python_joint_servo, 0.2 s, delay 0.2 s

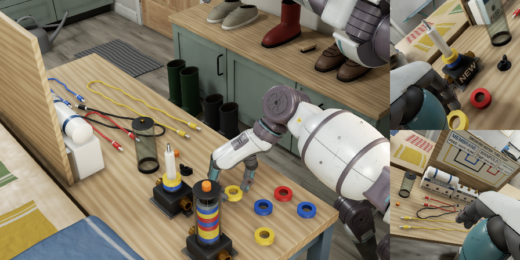R joints 149 86 -60 131 -83 108 -127, 451 -401 344, 0 0 -100, 99 -16 0, 119, tips 21 -14 152, 30 130 154, 6 130 155. L joints 118 40 -78 122 54 -86 69, 691 23 47, 1 0 -100, -98 19 -1, 35, tips 21 -28 153, 30 -84 154, 6 -84 154. Torso joints 314. Camera 1127 786 859, -34 -74 -59, -89 45 -5
right.servo_j([2.596, 1.502, -1.039, 2.289, -1.446, 1.886, -2.224])
right.gripper.move(0.119)
right.move_thumb(0.021, -0.014, 0.152)
right.move_index(0.030, 0.130, 0.154)
right.move_middle(0.006, 0.130, 0.155)
left.servo_j([2.051, 0.697, -1.365, 2.132, 0.943, -1.498, 1.204])
left.gripper.move(0.035)
left.move_thumb(0.021, -0.028, 0.153)
left.move_index(0.030, -0.084, 0.154)
left.move_middle(0.006, -0.084, 0.154)
torso.move(0.314)

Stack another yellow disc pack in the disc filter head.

right.servo_j([2.591, 1.506, -1.043, 2.293, -1.449, 1.881, -2.225])
left.servo_j([2.158, 0.648, -1.288, 2.007, 1.118, -1.478, 1.000])
left.gripper.move(0.021)
left.move_thumb(0.022, -0.036, 0.152)
left.move_index(0.030, -0.079, 0.153)
left.move_middle(0.006, -0.083, 0.154)
torso.move(0.317)
